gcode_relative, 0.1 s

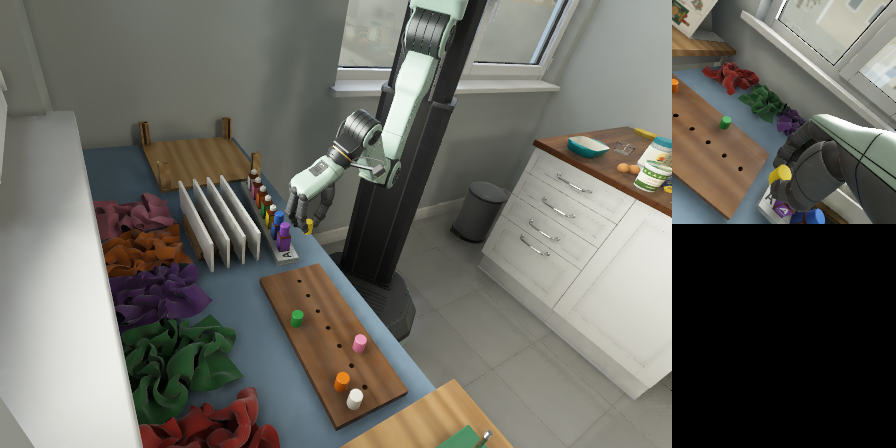R 557 -97 159, 3 -1 -100, 83 -56 3, 16, tips 19 36 148, 31 70 150, 8 72 149, -14 51 68. Base. Camera 1262 152 709, -79 -20 -58, -36 92 17

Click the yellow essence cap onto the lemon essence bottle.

G91 G1 X-15.9 Y-22.9 Z-0.8 A-0.1 B-0.1 C-1.2 S1.3
